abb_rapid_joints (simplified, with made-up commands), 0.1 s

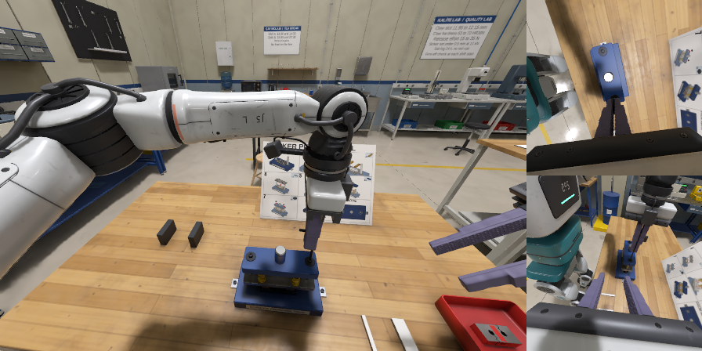R joints 106 88 -89 111 -38 84 117, 346 -255 257, -2 77 -64, 100 2 0, 45. L joints 111 2 -93 81 -69 91 -15, 415 -61 195, 0 -1 -100, 100 -7 0, 5. Torso joints 386. Base. Camera 160 10 499, 86 9 -51, 11 -99 0
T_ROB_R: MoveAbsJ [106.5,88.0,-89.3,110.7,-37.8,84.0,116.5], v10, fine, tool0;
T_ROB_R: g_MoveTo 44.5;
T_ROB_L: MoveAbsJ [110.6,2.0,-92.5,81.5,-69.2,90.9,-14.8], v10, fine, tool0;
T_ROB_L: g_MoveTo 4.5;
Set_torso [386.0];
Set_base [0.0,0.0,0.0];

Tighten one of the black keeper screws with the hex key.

T_ROB_R: MoveAbsJ [106.5,88.0,-89.3,110.7,-37.7,84.0,116.5], v10, fine, tool0;
T_ROB_L: MoveAbsJ [109.5,1.8,-91.5,81.3,-70.6,91.6,-26.0], v50, fine, tool0;
T_ROB_L: g_MoveTo 0.0;
Set_base [-0.2,0.0,0.0];
